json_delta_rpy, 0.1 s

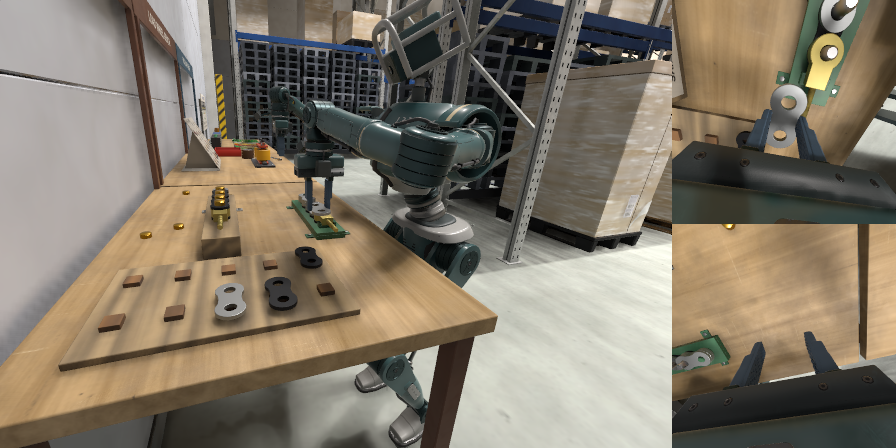R 301 -451 163, 1 1 -100, -19 -98 -1, 55. L 373 79 99, -1 0 -100, -99 14 1, 34. Base. Camera 674 740 307, -44 -83 -33, -89 46 4

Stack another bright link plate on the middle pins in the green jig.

{"left": {"position": {"x": -8.4, "y": -22.3, "z": 2.2}, "grip": 0.00}}
